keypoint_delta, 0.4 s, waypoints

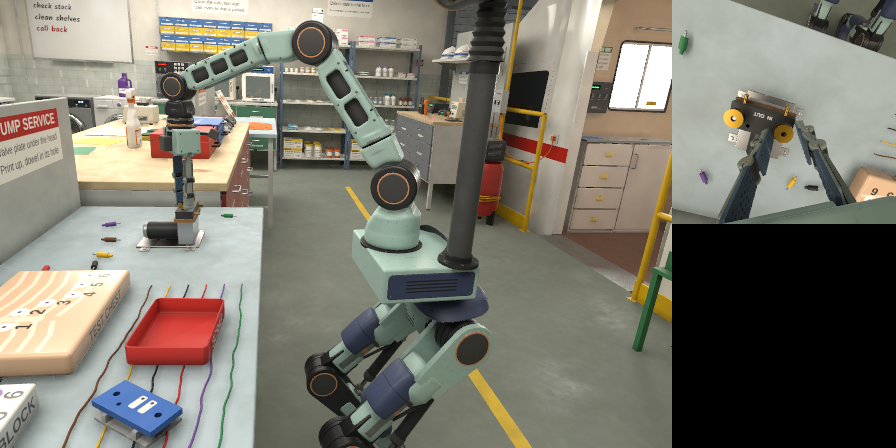R -380 324 1172, -1 100 0, 64 1 -76, 40. Base. Camera 455, 1 31 95, 100 -5 0

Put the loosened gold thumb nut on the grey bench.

R500500500550501514450500488 B500500500
